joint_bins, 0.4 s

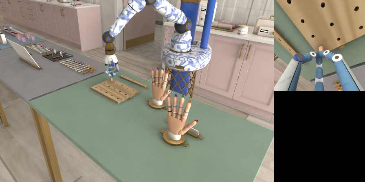R joints 36 52 -17 92 18 42 22, 387 -377 55, -5 1 -100, 12 -99 -2, 0, tips 0 -9 145, 6 3 146, -7 4 145. Torso joints 591. Base. Camera 1477 210 622, -82 -31 -49, -36 93 2

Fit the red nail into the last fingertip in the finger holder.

128 128 128 128 128 128 128 8 128 120 132 139 134 134 118 132 133 128 128 128 128
